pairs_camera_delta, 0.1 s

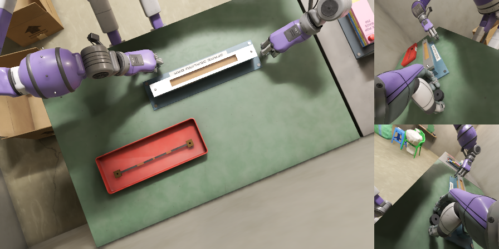R -134 -185 935, -1 8 100, 95 -30 4, 37, tips 15 21 125, 24 73 125, 6 73 125, -10 40 66. L 278 -251 944, -1 10 100, 89 -46 5, 38, tips 15 -20 124, 23 -73 125, 6 -73 125, -10 -40 66. Base. Camera 933, 1 -9 -100

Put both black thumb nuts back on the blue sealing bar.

R: position x=+0 y=+0 z=+0 rotation rx=-0.1 ry=+0.0 rz=+0.0 grip=-3 thumb thumb_x=+0 thumb_y=+4 thumb_z=+0 index index_x=+0 index_y=-2 index_z=+0 middle middle_x=+0 middle_y=-3 middle_z=+0 ring ring_x=+0 ring_y=+0 ring_z=+0 | L: position x=+0 y=+0 z=+1 grip=-2 thumb thumb_x=+0 thumb_y=-2 thumb_z=+0 index index_x=+0 index_y=+1 index_z=+0 middle middle_x=+0 middle_y=+2 middle_z=+0 ring ring_x=+0 ring_y=+0 ring_z=+0 | base forward=+0 left=+0 turn_left=+0.0
